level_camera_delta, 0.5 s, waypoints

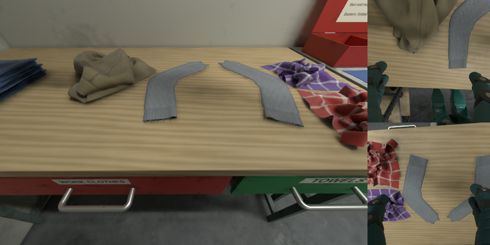R 195 -39 279, 0 100 0, -100 0 0, 126, tips 0 -75 146, 12 74 147, -12 74 147. L -196 -15 308, 0 100 0, 100 0 0, 126, tips 0 75 145, 12 -74 147, -12 -74 147. Base. Head 0 45. Camera 1039, 0 71 71, 100 0 0

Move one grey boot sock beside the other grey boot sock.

R500500500 L500500500 B555500500
